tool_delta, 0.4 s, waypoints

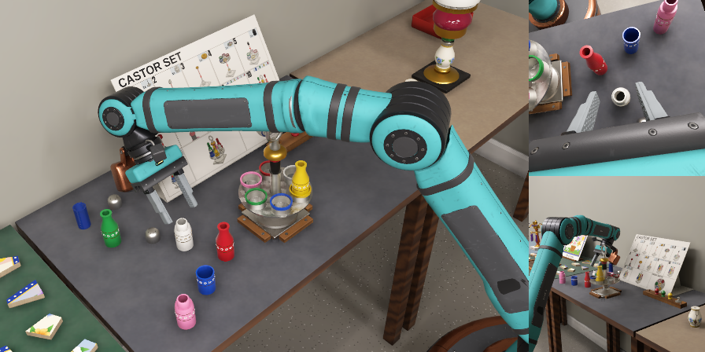R -191 905 930, 42 81 -41, -70 0 -72, 56. Camera 1009, -1 66 75, 100 2 0

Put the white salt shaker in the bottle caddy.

R494501509500500500500
